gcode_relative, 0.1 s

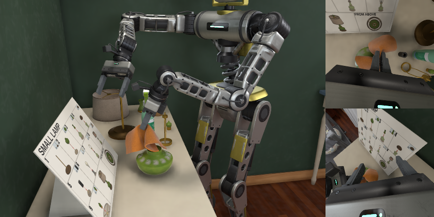R 590 -74 287, 60 33 -73, 48 -88 0, 88. L 516 24 166, 29 -31 -91, -73 -68 0, 5. Base. Camera 1020 807 570, -57 -75 -34, -79 61 -2

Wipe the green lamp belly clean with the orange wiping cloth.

T2 G91 G1 X6.6 Y3.2 Z-11.0 A0.2 B0.0 C0.8 S0.0
